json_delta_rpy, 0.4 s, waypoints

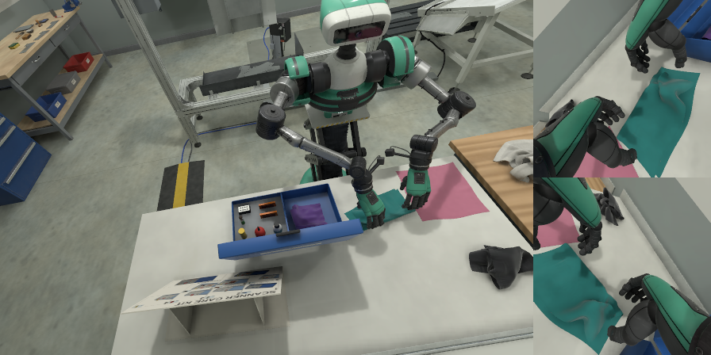R 559 -54 934, -10 -9 -99, 88 46 -13, 60, tips 15 10 124, 21 84 126, 4 85 125, -12 84 122, -28 87 109. L 516 102 934, -13 2 -99, -96 24 13, 60, tips 15 -9 124, 21 -84 126, 4 -85 125, -12 -85 122, -28 -87 109. Base. Camera 974 -364 1781, -62 -4 -78, 12 98 -14

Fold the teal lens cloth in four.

{"right": {"position": {"x": -14.0, "y": -5.2, "z": -11.9}, "rotation": {"roll": 5.5, "pitch": -9.3, "yaw": -2.7}, "grip": 0.63, "thumb": {"thumb_x": 0.3, "thumb_y": -0.9, "thumb_z": 0.4}, "index": {"index_x": 0.0, "index_y": 0.2, "index_z": -0.3}, "middle": {"middle_x": 0.0, "middle_y": 0.2, "middle_z": -0.1}, "ring": {"ring_x": -0.6, "ring_y": -0.2, "ring_z": 0.4}, "little": {"little_x": -0.2, "little_y": -0.1, "little_z": 0.4}}, "left": {"position": {"x": -19.6, "y": -5.6, "z": -11.2}, "rotation": {"roll": -2.5, "pitch": -11.1, "yaw": -3.9}, "thumb": {"thumb_x": 0.1, "thumb_y": 0.3, "thumb_z": -0.3}, "index": {"index_x": 0.0, "index_y": -0.1, "index_z": 0.0}, "middle": {"middle_x": -0.4, "middle_y": 0.0, "middle_z": -0.3}, "ring": {"ring_x": -0.4, "ring_y": 0.5, "ring_z": 0.2}, "little": {"little_x": 0.0, "little_y": -0.2, "little_z": 0.0}}, "base": {"forward": 0.1, "left": 0.0, "turn_left": 0.0}}
